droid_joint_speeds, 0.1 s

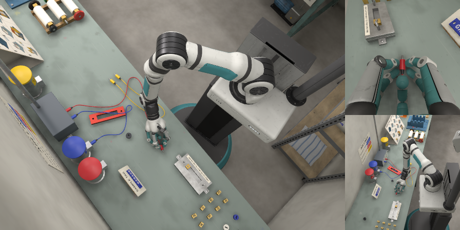R joints 53 68 111 64 49 -36, 379 -143 16, 35 66 -66, 27 -75 -60, 26, tips 0 -25 147, 23 -8 146, 11 13 147, 12 -17 93, -15 -6 147. Torso joints 872. Base. Camera 712 -63 1323, -35 -9 -93, -62 77 16

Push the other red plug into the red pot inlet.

[0.00, 0.00, 0.00, 0.00, 0.00, 0.00, 0.81, 0.000, 0.000, 0.000, 0.000, 0.000, 0.000, 0.006, -0.094, -0.010, 0.000, 0.000, 0.000, 0.107, -0.015, -0.024, 0.000, 0.000, 0.000, 0.00]
